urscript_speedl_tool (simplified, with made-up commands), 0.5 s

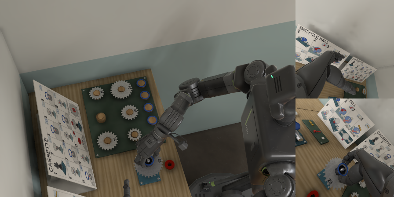R 25 1564 678, -2 100 -2, -82 -3 -58, 40, tips 15 18 125, 24 73 126, 6 74 126, -10 41 63, -21 39 57. L -93 1288 443, -35 34 87, 79 -39 47, 96, tips 15 12 123, 21 -106 124, 4 -106 125, -13 -107 122, -28 -104 102. Base. Camera 1703, 1 85 52, 100 -1 0

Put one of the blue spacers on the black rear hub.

right: speedl(in_tool([0.000, 0.000, 0.005, 0.04, -0.03, 0.00]), a=5)
right: rq_move(187)
right: set_thumb([0.000, 0.000, 0.000])
right: set_index([0.000, 0.000, 0.000])
right: set_middle([0.000, 0.000, 0.000])
right: set_ring([0.000, 0.000, 0.000])
right: set_little([0.000, 0.000, 0.000])
left: speedl(in_tool([0.000, 0.000, 0.000, 0.00, 0.00, 0.00]), a=5)
left: rq_move(0)
left: set_thumb([0.000, 0.000, 0.000])
left: set_index([0.000, 0.000, 0.000])
left: set_middle([0.000, 0.000, 0.000])
left: set_ring([0.000, 0.000, 0.000])
left: set_little([0.000, 0.000, 0.000])
set_base([0.000, 0.000, 0.000])
